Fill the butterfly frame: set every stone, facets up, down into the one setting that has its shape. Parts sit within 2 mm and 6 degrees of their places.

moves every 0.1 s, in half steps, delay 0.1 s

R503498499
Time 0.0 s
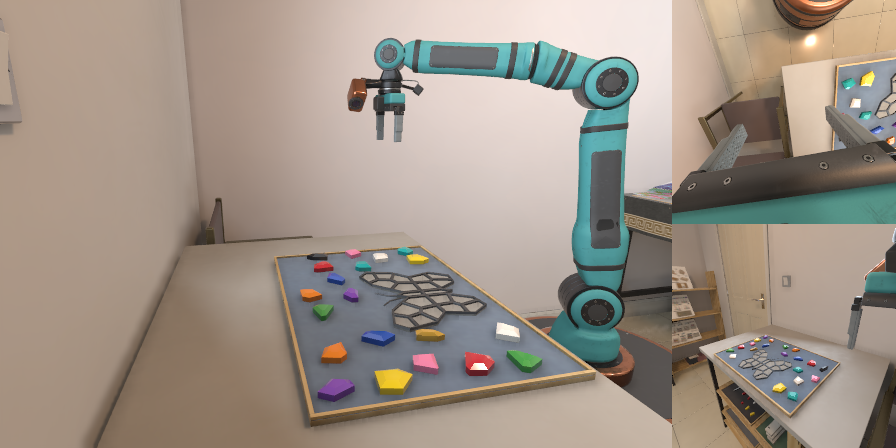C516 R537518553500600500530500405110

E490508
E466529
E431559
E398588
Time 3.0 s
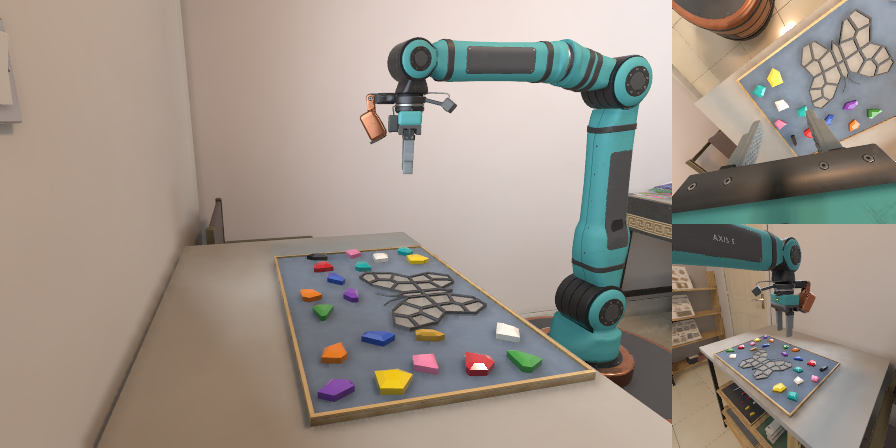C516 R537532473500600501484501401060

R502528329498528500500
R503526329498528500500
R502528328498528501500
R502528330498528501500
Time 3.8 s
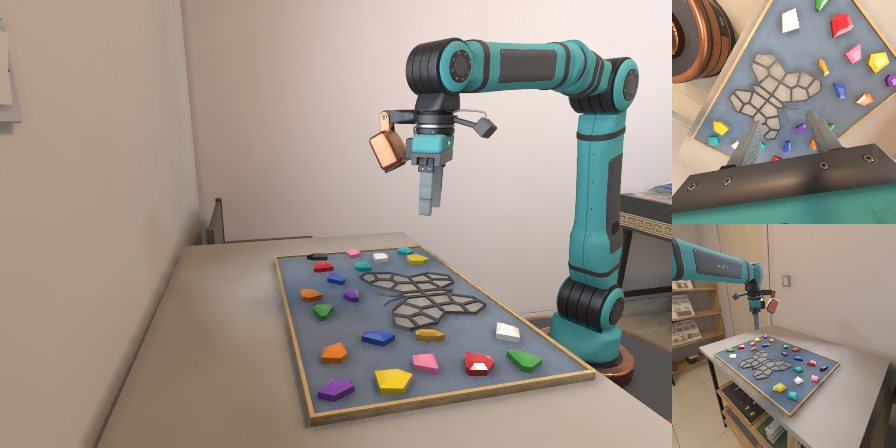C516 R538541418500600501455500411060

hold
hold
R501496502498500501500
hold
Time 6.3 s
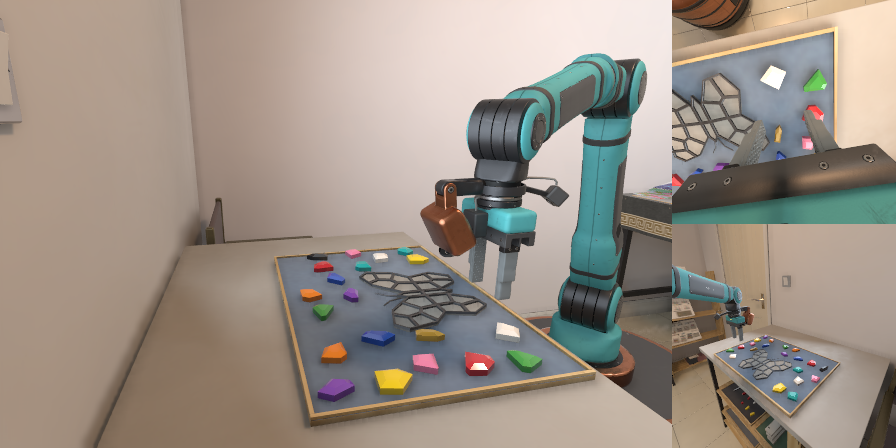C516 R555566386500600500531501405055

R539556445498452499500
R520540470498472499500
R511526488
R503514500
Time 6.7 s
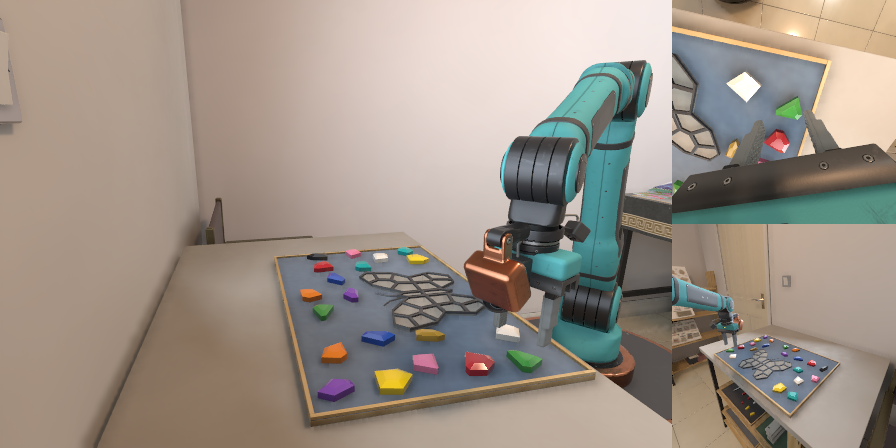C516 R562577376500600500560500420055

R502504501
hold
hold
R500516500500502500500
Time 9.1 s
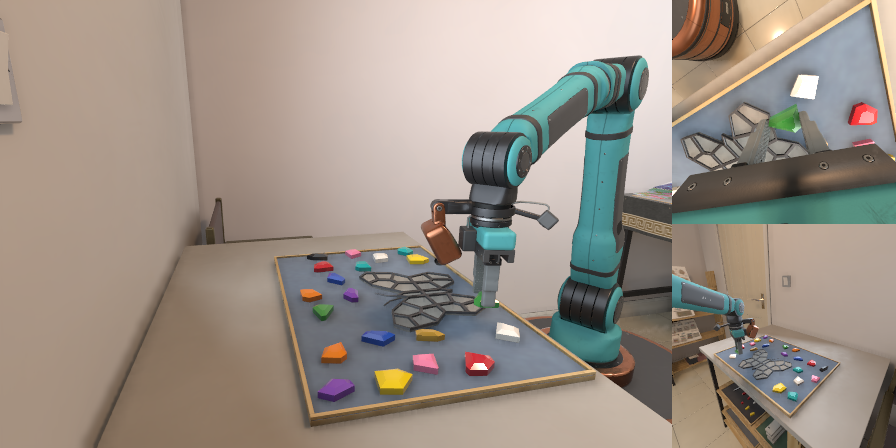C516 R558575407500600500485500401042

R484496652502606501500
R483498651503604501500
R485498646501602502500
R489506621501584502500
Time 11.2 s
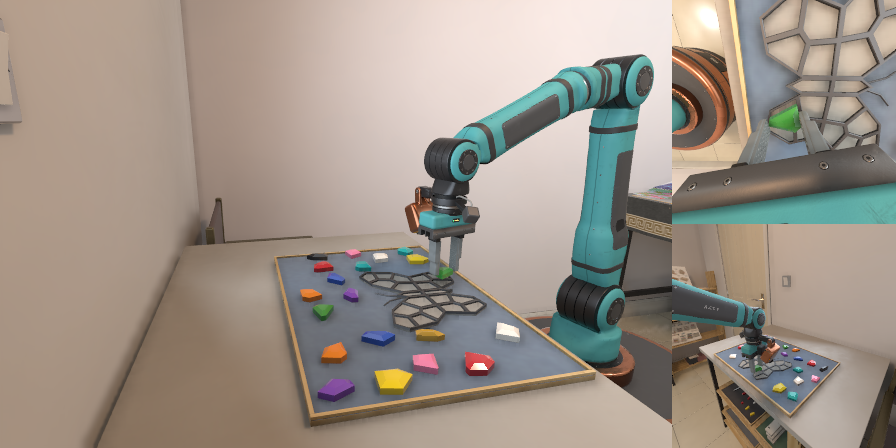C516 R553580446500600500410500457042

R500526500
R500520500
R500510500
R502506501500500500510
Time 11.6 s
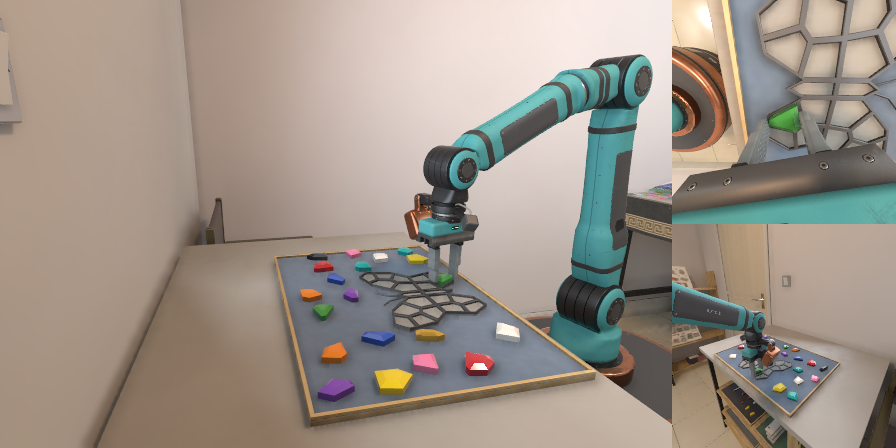C516 R553584446500600500410500457042

R502506501500500500505
R502504501
hold
R504494502
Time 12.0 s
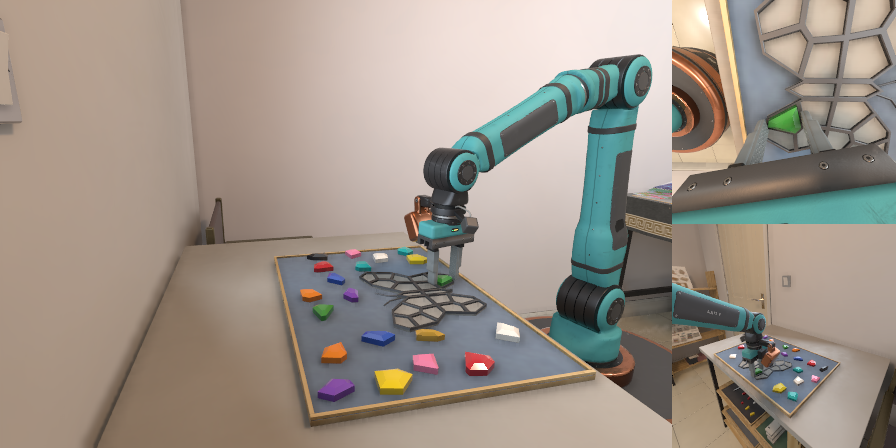C516 R553585446500600500410500457047

R502476501
R500458504
R490450515500504500500
R475458533500510500500
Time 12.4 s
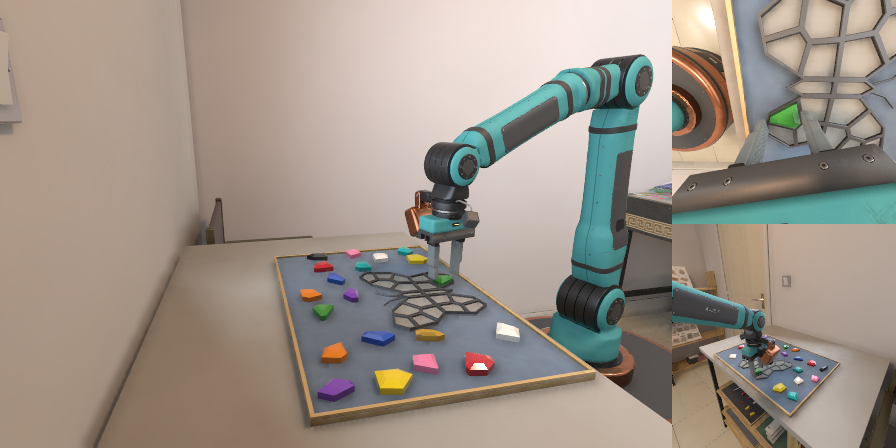C516 R553581446500600500410500457047

R450474563500522500500
R431488589500530500500
R416494608500536500500
R413498615500536500500
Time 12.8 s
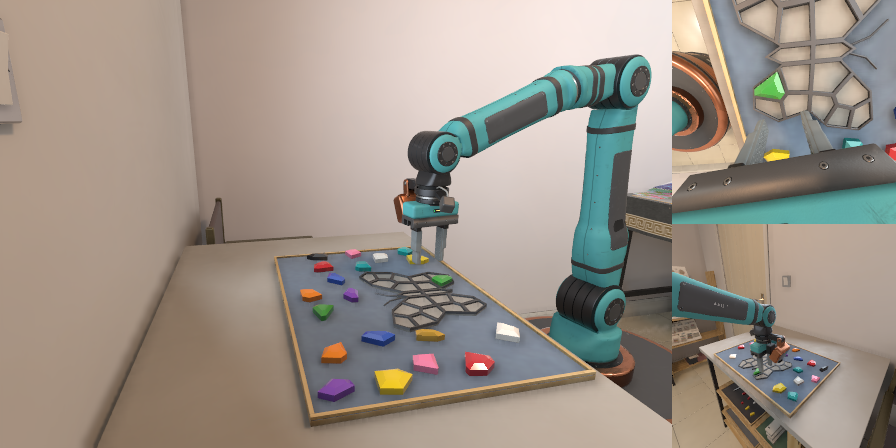C516 R545577457500600500405500468047

R410498617500538500500
R414500613502536500500
R429504594502530500500
R448512570502522500500
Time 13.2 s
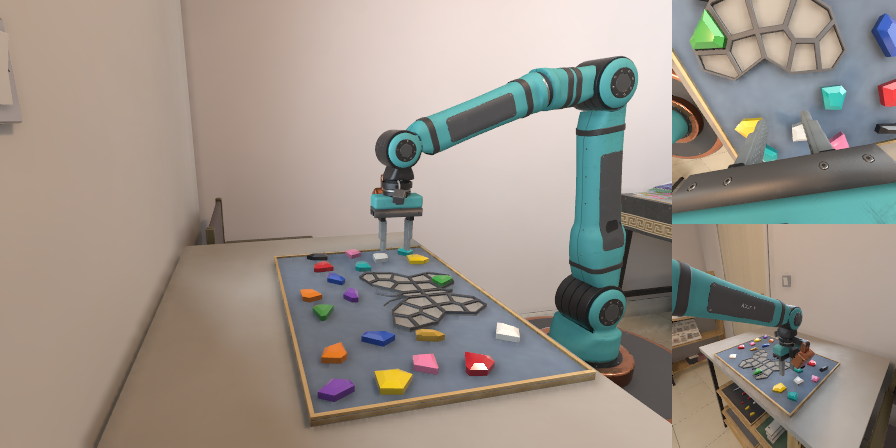C516 R530577476501600499401500489047

R472516540
R487520517
R498514504
hold
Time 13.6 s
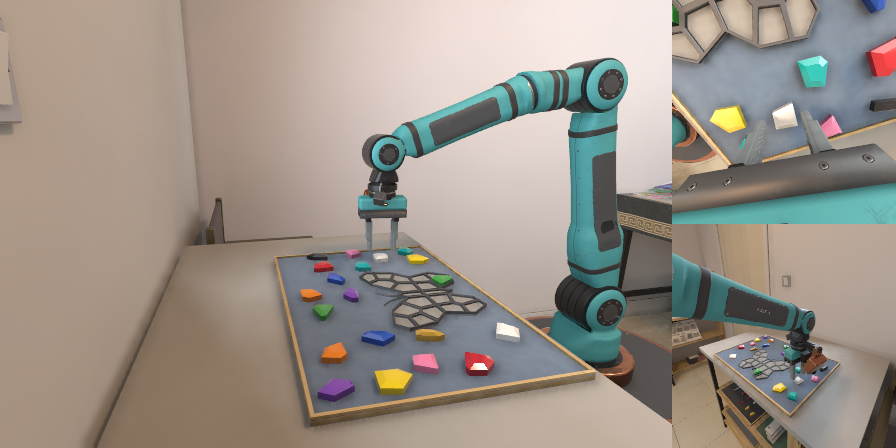C516 R525580483501600500400501496047

hold
hold
R502510500500502502500
R502524500
R502528500
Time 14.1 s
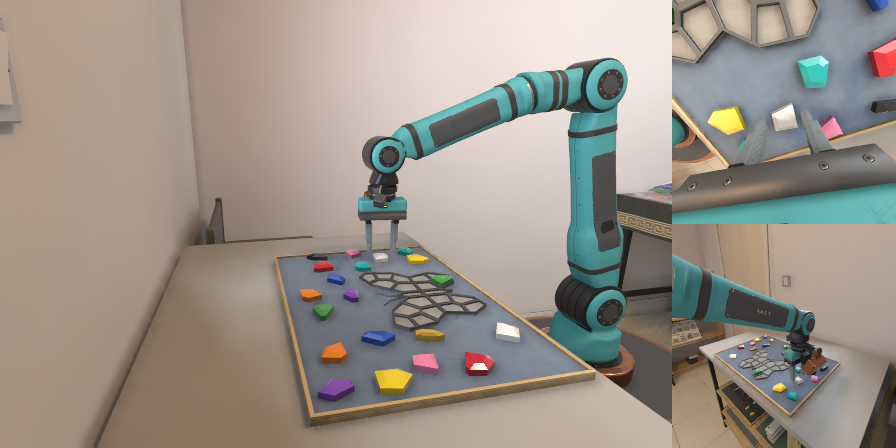C516 R525581483500600500400500496047

R502524500
hold
R502502500500500500460
R502498500500500500460
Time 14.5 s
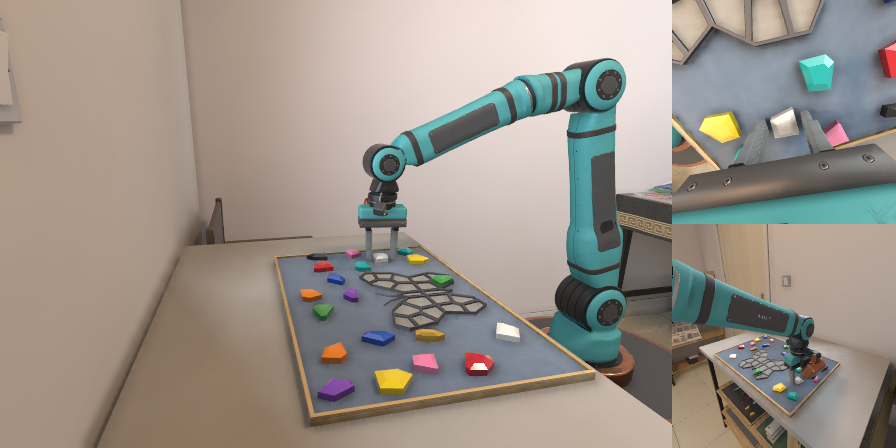C516 R525586483500600500400500497047

R502496500500500500465
hold
R502494500
R502476500
R504456498500498500500
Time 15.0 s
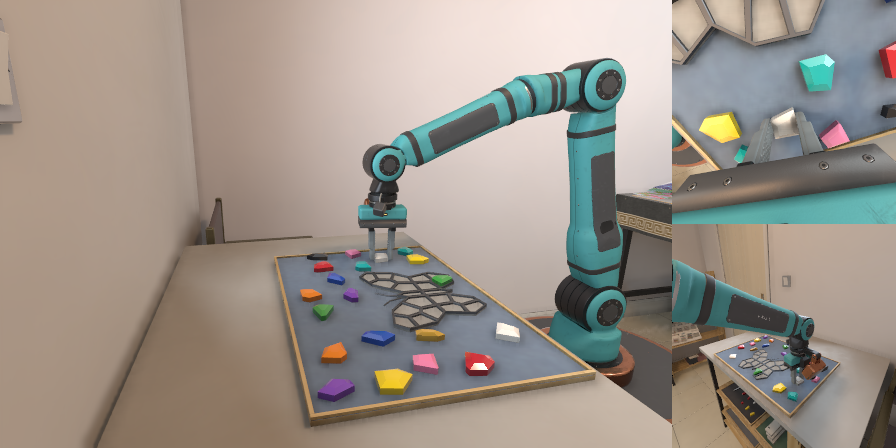C516 R525585483500600500400500497033

R508444486500486500500
R517446471500466500500
R529462443500434500500
R540478422500406500500
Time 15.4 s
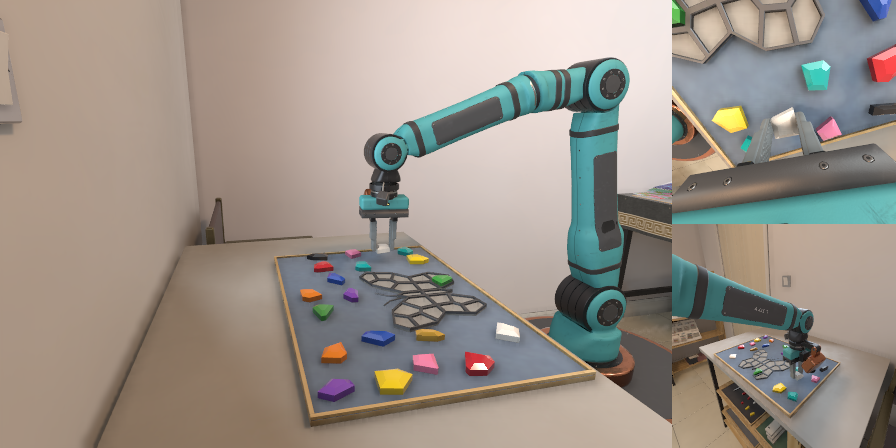C516 R526578481500600500401500490033

R548492403500386500500
R551498399500378500500
R551498398498378499500
R553498399498378499500
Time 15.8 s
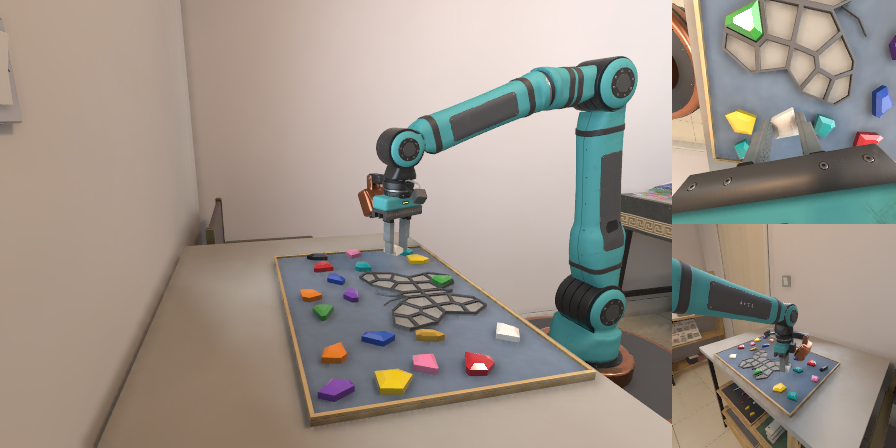C516 R532576466500600501423501436033

R553498398497378500500
R552500401498380501500
R541506418498402501500
R531514440498428500500
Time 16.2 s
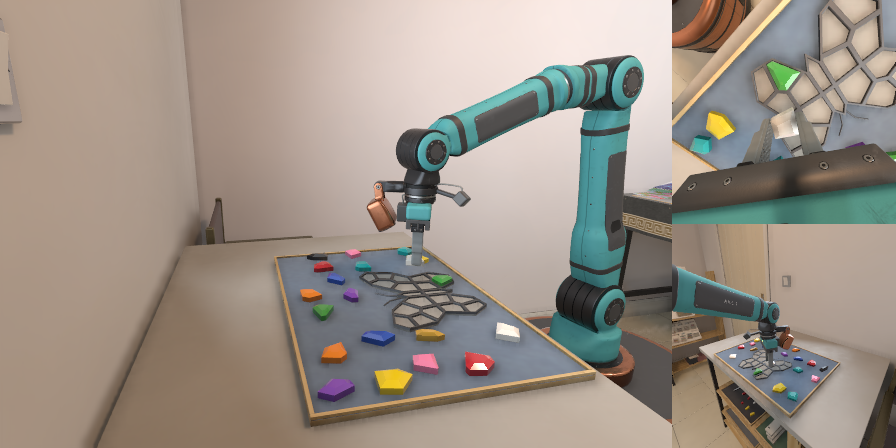C516 R541576449500600501484501401033

R518520468498460498500
R509524487
hold
hold
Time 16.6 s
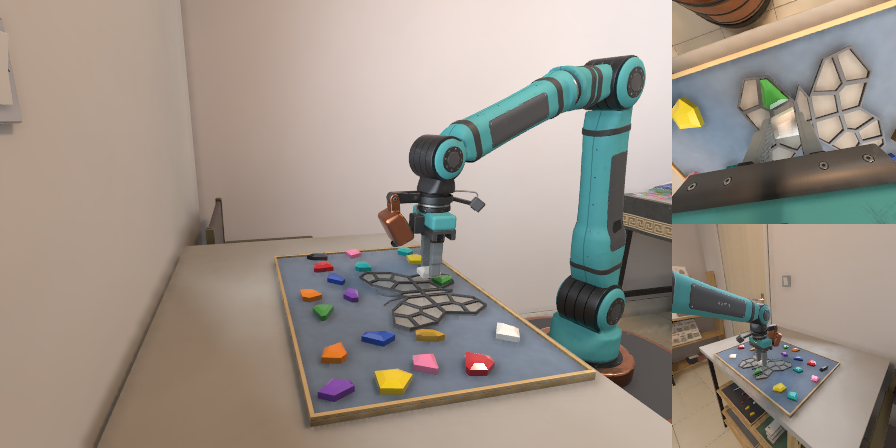C516 R545579441500600500517500401033

R502500502
hold
hold
R500510500
R500522500
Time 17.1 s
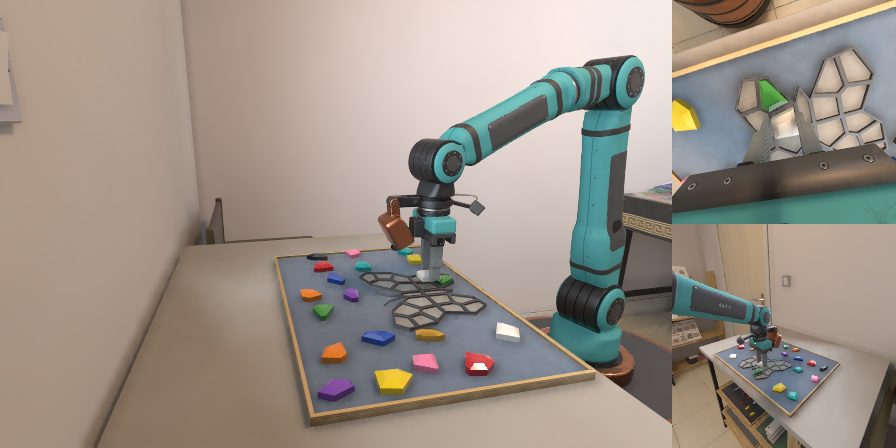C516 R545580441500600500517500401033

R500528500
R502522500
R502512500
R502504502500500502510
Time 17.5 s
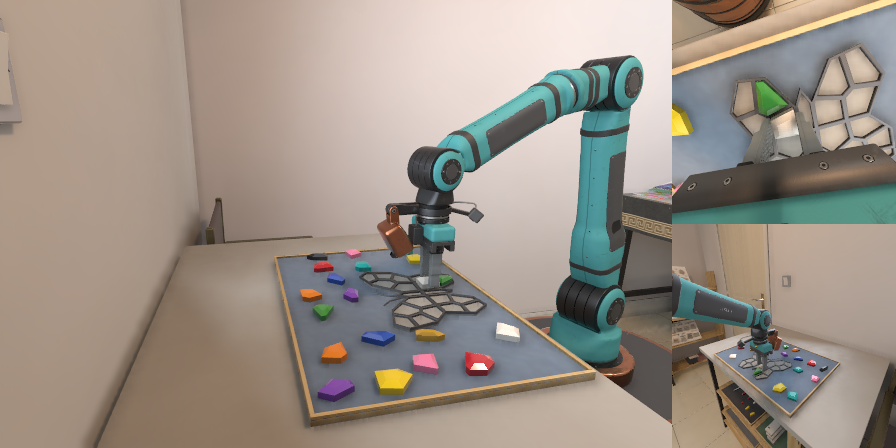C516 R545584441501600500517500401033

R502500502500500502506
hold
R502498500500500500500
R502494500
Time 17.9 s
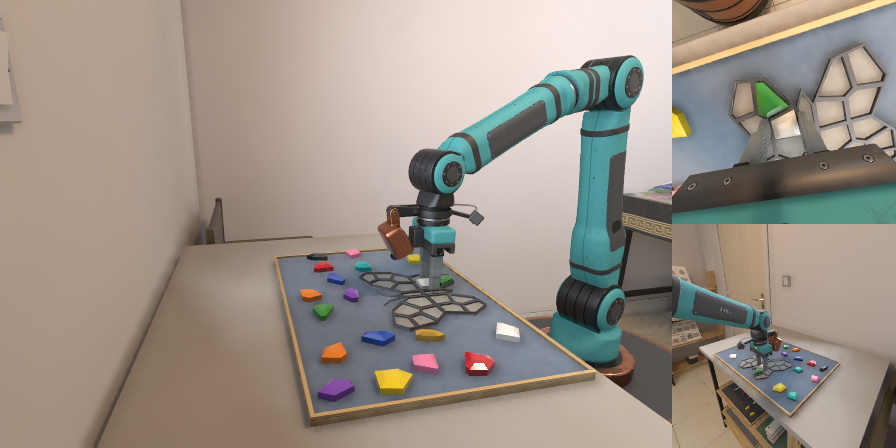C516 R545585441500600500517500401039

R502476500
R502458498500502500500
R509450483500510500500
R517458460500522500511
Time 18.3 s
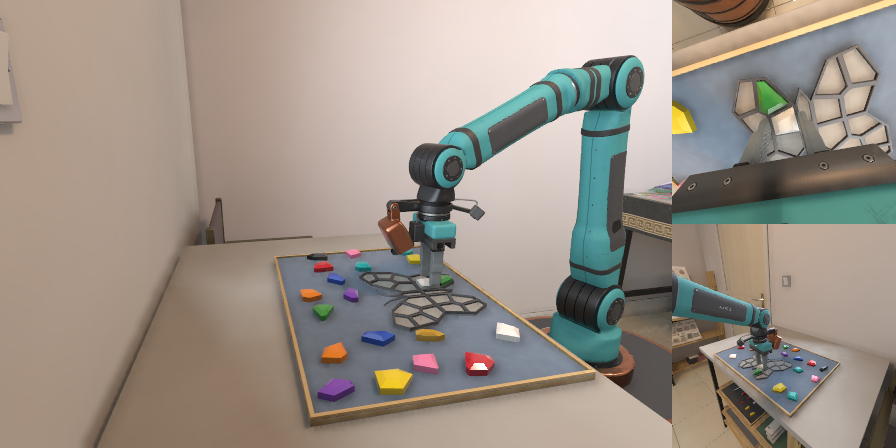C516 R545581441500600500516500401039

R532474420500542500500
R546488387500558500500
R556494363500570500500
R559498356500576500500
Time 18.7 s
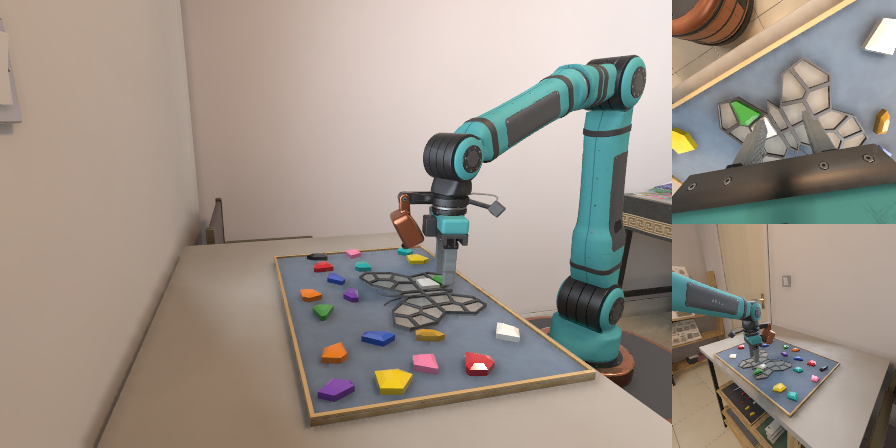C516 R550577427500600500492500400050

R558498353500578500500
R556500358498574500500
R547504383497562499500
R536508416497544499500
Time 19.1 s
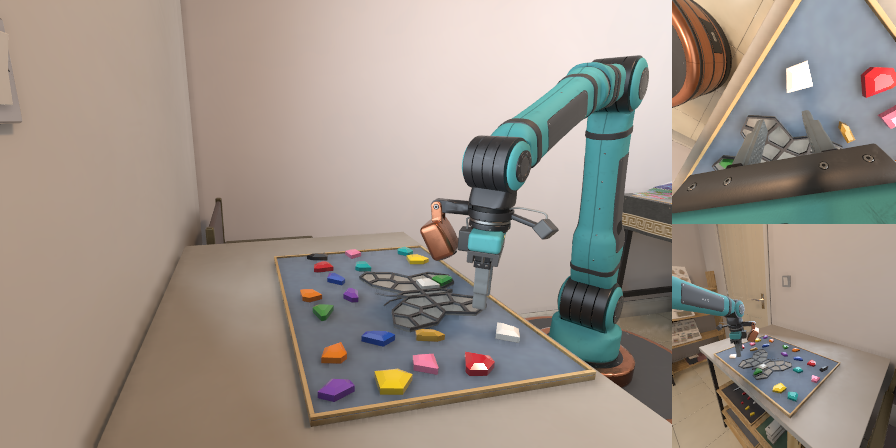C516 R559577403499600501450500413050

R520516454499526498500
R510518480
R503514495
hold
